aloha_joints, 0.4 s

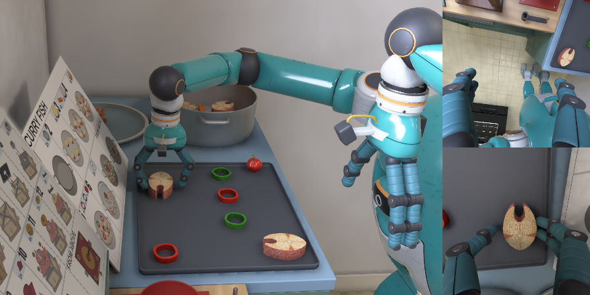R joints 103 65 -63 87 91 -97 57, 577 -244 29, -1 -2 -100, 98 -20 0, 65, tips 0 -42 146, 12 40 146, -12 41 147. L joints 155 89 -86 113 -51 107 -28, 376 244 264, 0 0 -100, 0 -100 0, 126, tips 0 75 145, 12 -74 147, -12 -74 147. Torso joints 373. Base. Camera 776 783 651, -27 -85 -45, -96 26 8
[2.708, 1.547, -1.504, 1.975, -0.892, 1.875, -0.485, 1.00, 0.000, 0.075, 0.145, 0.012, -0.074, 0.147, -0.012, -0.074, 0.147, 1.803, 1.141, -1.094, 1.514, 1.584, -1.694, 0.987, 0.51, 0.000, -0.042, 0.146, 0.012, 0.040, 0.146, -0.012, 0.041, 0.147, 0.373, 0.000, 0.000, 0.000]

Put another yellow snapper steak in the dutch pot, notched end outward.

[2.708, 1.547, -1.505, 1.975, -0.892, 1.875, -0.485, 1.00, 0.000, 0.075, 0.145, 0.012, -0.074, 0.147, -0.012, -0.074, 0.147, 1.797, 1.140, -1.095, 1.515, 1.581, -1.689, 0.987, 0.50, 0.000, -0.040, 0.146, 0.012, 0.038, 0.146, -0.012, 0.039, 0.147, 0.373, 0.000, 0.000, 0.000]
